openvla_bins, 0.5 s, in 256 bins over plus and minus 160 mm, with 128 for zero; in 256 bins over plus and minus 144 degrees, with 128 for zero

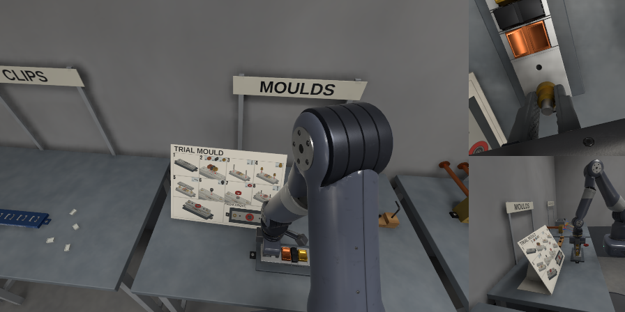R 110 309 735, 0 72 69, -10 69 -72, 20. Base. Camera 796, 0 -72 -69

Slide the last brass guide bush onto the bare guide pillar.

128 130 130 128 128 128 1 128 128 128
